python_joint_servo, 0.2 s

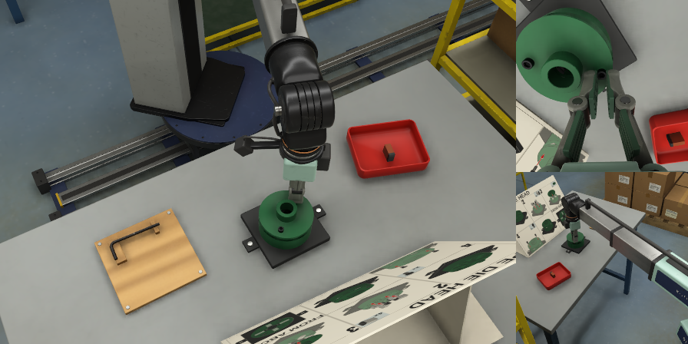R joints 66 91 195 195 0 -91 105, 398 -775 73, 0 0 -100, -17 99 0, 9. Torso joints 650. Base. Camera 461 -1328 944, -13 55 -83, 97 24 1
arm.servo_j([1.149, 1.596, 0.195, 0.195, 0.000, -1.595, 1.827])
arm.gripper.move(0.009)
torso.move(0.650)
base.move(0.000, 0.000, 0.000)

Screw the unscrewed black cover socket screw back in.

arm.servo_j([1.150, 1.596, 0.194, 0.194, 0.000, -1.595, 1.739])
arm.gripper.move(0.024)
